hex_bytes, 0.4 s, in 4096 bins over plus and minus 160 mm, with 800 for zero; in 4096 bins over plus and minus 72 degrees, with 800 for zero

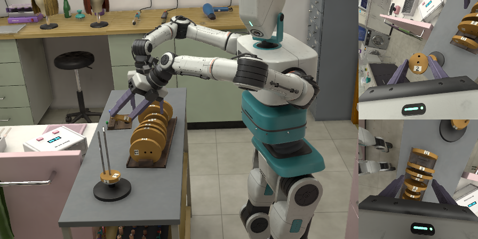R -169 808 1701, 1 100 -9, -100 0 -5, 96. L -232 693 1441, -70 71 9, 64 56 53, 66. Base. Camera 994, -2 45 89, 100 6 0

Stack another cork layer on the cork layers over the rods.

6E180A8C17F07768E43FB7F97FE8018008093A2932800800800
